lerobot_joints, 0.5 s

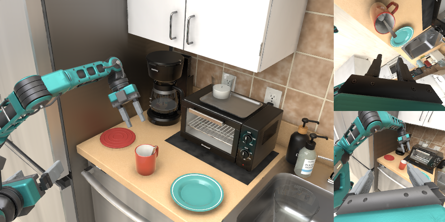R joints 60 32 0 126 -72 87 -15, 326 -106 319, 17 95 -25, 94 -8 33, 94. L joints 137 -19 123 83 83 92 35, 545 255 237, 40 -49 -78, 90 3 44, 42. Torso joints 145. Camera 583 -716 838, 6 86 -50, 100 -6 3
{"right_j1.pos": 60.2, "right_j2.pos": 32.2, "right_j3.pos": 0.2, "right_j4.pos": 126.0, "right_j5.pos": -72.0, "right_j6.pos": 86.8, "right_j7.pos": -15.4, "right_grip.pos": 100, "left_j1.pos": 137.3, "left_j2.pos": -18.7, "left_j3.pos": 122.6, "left_j4.pos": 82.7, "left_j5.pos": 83.1, "left_j6.pos": 92.3, "left_j7.pos": 35.4, "left_grip.pos": 44, "t1.pos": 145.2}

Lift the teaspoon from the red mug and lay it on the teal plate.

{"right_j1.pos": 60.1, "right_j2.pos": 32.2, "right_j3.pos": 0.2, "right_j4.pos": 126.0, "right_j5.pos": -72.0, "right_j6.pos": 86.8, "right_j7.pos": -15.5, "right_grip.pos": 100, "left_j1.pos": 128.0, "left_j2.pos": -19.5, "left_j3.pos": 119.0, "left_j4.pos": 75.0, "left_j5.pos": 82.8, "left_j6.pos": 87.0, "left_j7.pos": 80.1, "left_grip.pos": 41, "t1.pos": 145.2}
